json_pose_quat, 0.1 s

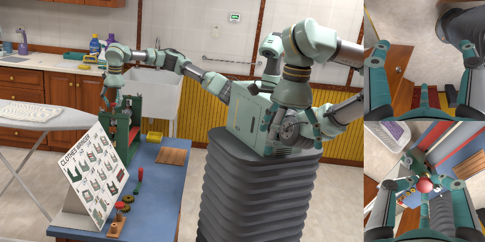R 490 -512 323, 1 2 -100, -99 16 -1, 31, tips 0 -23 146, 21 11 146, -20 12 146. L 271 407 528, 0 0 -100, 0 -100 0, 142, tips 0 82 147, 71 -41 147, -71 -41 147. Base. Camera 809 1019 840, -38 -86 -35, -93 37 9
{"right": {"position": [0.490, -0.512, 0.323], "rotation": [0.009, -0.648, 0.761, 0.003], "gripper": 0.031, "thumb": [0.000, -0.023, 0.146], "index": [0.021, 0.011, 0.146], "middle": [-0.020, 0.012, 0.146]}, "left": {"position": [0.271, 0.407, 0.528], "rotation": [0.000, 1.000, 0.000, -0.001], "gripper": 0.142, "thumb": [0.000, 0.082, 0.147], "index": [0.071, -0.041, 0.147], "middle": [-0.071, -0.041, 0.147]}, "base": [0.000, 0.000, 0.000]}

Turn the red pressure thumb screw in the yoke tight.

{"right": {"position": [0.489, -0.512, 0.323], "rotation": [0.009, -0.369, 0.929, 0.000], "gripper": 0.017, "thumb": [0.000, -0.002, 0.136], "index": [-0.006, -0.003, 0.130], "middle": [0.004, -0.004, 0.130]}}
